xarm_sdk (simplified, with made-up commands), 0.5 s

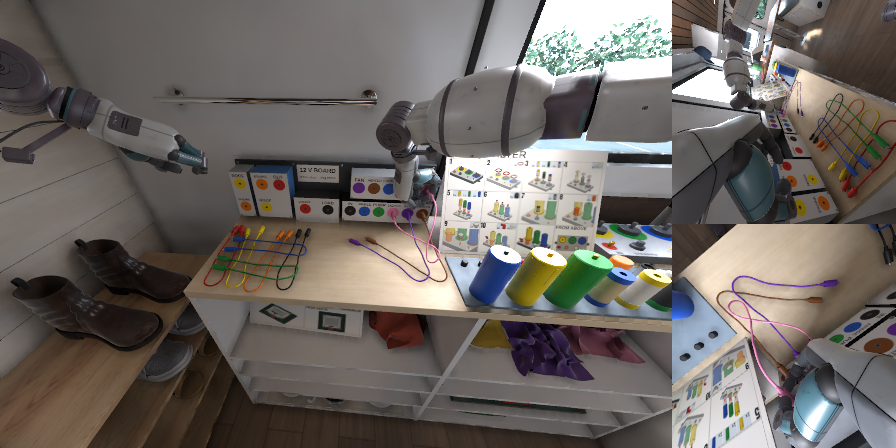R 861 -288 137, 29 -86 -42, 5 45 -89, 0, tips 25 44 133, 27 73 135, 9 56 78. L 756 336 255, 65 -6 -76, 8 100 0, 14, tips 24 -34 133, 26 -83 135, 9 -54 93. Base. Head 0 35. Camera 263 0 454, 81 0 -58, 0 -100 0
right.set_servo_cartesian([861.5, -287.6, 136.9, -115.3, 9.9, -165.7])
right.set_gripper_position(0)
right.move_thumb(25.4, 44.4, 133.1)
right.move_index(27.1, 72.6, 135.4)
right.move_middle(8.6, 56.2, 78.4)
left.set_servo_cartesian([755.9, 335.9, 254.7, -179.7, 40.4, 175.5])
left.set_gripper_position(98)
left.move_thumb(23.9, -34.3, 133.1)
left.move_index(25.8, -82.7, 135.2)
left.move_middle(8.7, -54.2, 92.6)
base.move(0.0, 0.0, 0.0)
head.move(-0.1, 35.5)

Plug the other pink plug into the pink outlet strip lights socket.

right.set_servo_cartesian([870.2, -287.6, 138.1, -115.3, 9.9, -165.7])
right.move_thumb(28.6, 72.5, 116.1)
right.move_index(33.2, 45.7, 117.4)
right.move_middle(8.6, 56.2, 78.6)
left.set_servo_cartesian([756.4, 336.0, 254.3, -179.7, 40.4, 175.5])
left.set_gripper_position(99)
left.move_thumb(24.0, -34.4, 133.0)
left.move_middle(8.7, -54.1, 92.6)
base.move(-0.1, 0.0, 0.0)
